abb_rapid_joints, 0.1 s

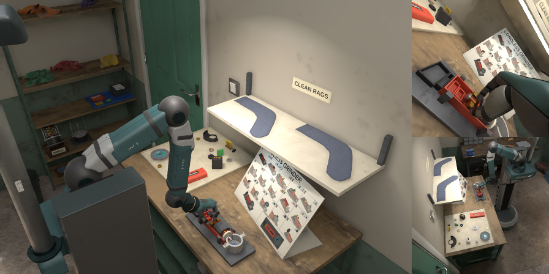R joints 101 58 132 -56 -12, -14 -425 76, -16 -15 -98, -2 -99 16, 8, tips 15 30 125, 15 64 125, 6 43 72. Torso joints 826. Base. Camera -862 166 1139, 70 -47 -54, -57 -82 -2
MoveAbsJ [100.9,57.8,131.6,-56.4,-11.8], vmax, fine, tool0;
g_MoveTo 8.2;
Set_thumb [14.9,30.4,124.6];
Set_index [15.1,63.9,125.4];
Set_middle [6.1,43.5,72.4];
Set_torso [826.3];
Set_base [0.0,0.0,0.0];

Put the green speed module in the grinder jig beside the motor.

MoveAbsJ [100.9,57.4,131.9,-56.2,-11.8], vmax, fine, tool0;
g_MoveTo 8.0;
Set_thumb [14.9,29.8,124.7];
Set_index [15.0,63.8,125.7];
Set_middle [6.0,43.5,74.0];
